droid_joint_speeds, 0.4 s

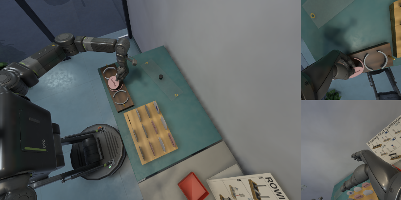R joints 22 59 28 111 -87 61 -109, 461 -370 427, 41 90 -13, 91 -41 0, 96, tips 15 -12 123, 21 106 124, 4 106 125, -13 107 122, -28 104 102. L joints 75 45 -71 78 91 -104 56, 443 249 93, -76 -32 -56, -52 -22 83, 0, tips 15 -40 124, 24 -53 125, 6 -52 126, -10 -43 56, -22 -42 51. Torso joints 272. Base. Camera 472 -249 840, 13 36 -92, 93 -37 -1

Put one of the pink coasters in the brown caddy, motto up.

[0.00, 0.00, 0.00, 0.00, 0.00, 0.00, 0.00, 0.00, 0.000, 0.000, 0.000, 0.000, 0.000, 0.000, 0.000, 0.000, 0.000, 0.000, 0.000, 0.000, 0.000, 0.000, 0.000, -0.09, -0.20, -0.04, -0.48, 0.08, -0.09, -0.27, 1.00, -0.005, 0.038, 0.015, 0.004, -0.016, 0.007, 0.002, -0.020, 0.009, 0.000, 0.000, 0.000, 0.000, 0.000, 0.000, 0.000, 0.000, 0.000, 0.000]
